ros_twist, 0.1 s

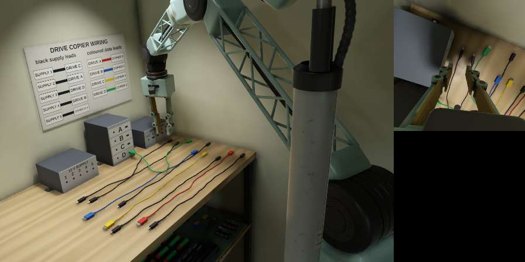R 984 -17 84, 3 -4 -100, -80 -60 0, 40. Base. Camera -292 537 613, 81 -46 -37, -51 -86 -5

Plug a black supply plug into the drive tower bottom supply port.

twist: {linear: {x: 0.042, y: -0.063, z: -0.042}, angular: {x: 0.00, y: 0.01, z: -0.42}}
gripper: {position: 0.040}
cmd_vel: {linear: {x: 0.000, y: 0.000}, angular: {z: 0.00}}
